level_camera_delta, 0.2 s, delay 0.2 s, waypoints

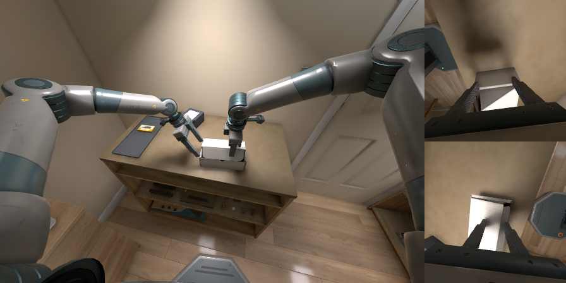R 94 495 453, 2 98 20, -10 20 -98, 52. L -69 538 503, 46 89 -5, 10 0 100, 95. Base. Camera 619, 0 70 71, 100 0 0

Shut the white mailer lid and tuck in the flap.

R500516498503500499498 L500512500501500502501 B500500500
